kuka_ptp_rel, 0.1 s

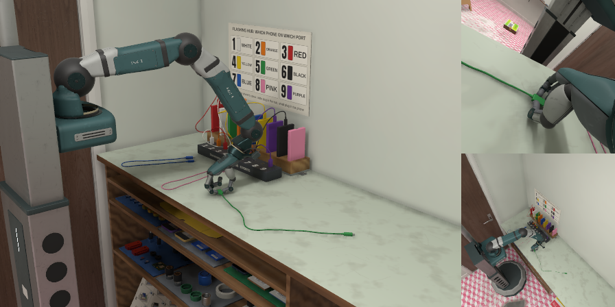R joints 16 73 76 70 -171, 466 -138 1, -7 -8 -99, -92 39 3, 4, tips 18 33 106, 18 60 108, 7 44 66. Torso joints 741. Base. Camera -550 -1573 732, 56 76 -32, 80 -60 -1

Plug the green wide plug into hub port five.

PTP_REL {A1 -1.57, A2 -1.50, A3 1.69, A4 -0.18, A5 0.04}
GRIP(0.0)
SET_thumb({thumb_x 0.0, thumb_y 4.0, thumb_z -2.0})
SET_index({index_x 1.1, index_y -3.0, index_z -2.0})
SET_middle({middle_x 0.0, middle_y 0.0, middle_z -1.3})
